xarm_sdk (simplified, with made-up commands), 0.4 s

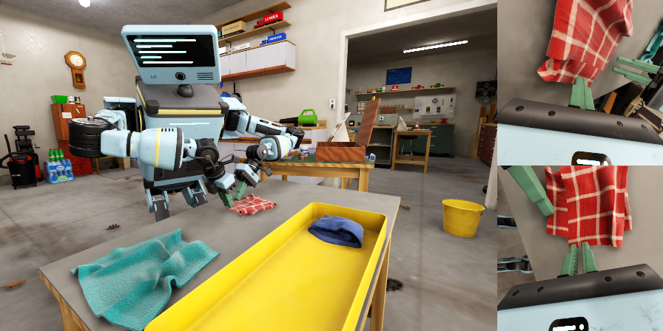R 468 18 28, -14 41 -90, 97 25 -4, 10. L 399 95 16, 23 -61 -76, 26 -71 65, 0. Base. Camera 1165 -348 302, -83 54 -18, 55 84 -2
right.set_servo_cartesian([468.4, 17.6, 28.3, -177.2, -25.5, 103.1])
right.set_gripper_position(76)
left.set_servo_cartesian([399.4, 95.2, 16.4, 139.4, 0.0, 20.3])
left.set_gripper_position(0)
base.move(0.0, 0.0, 0.0)

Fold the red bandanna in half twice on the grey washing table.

right.set_servo_cartesian([474.1, 2.3, 45.5, -170.6, -13.2, 71.5])
right.set_gripper_position(169)
left.set_servo_cartesian([399.3, 95.9, 14.5, 139.7, 0.1, 20.4])
base.move(0.0, 0.1, 0.0)
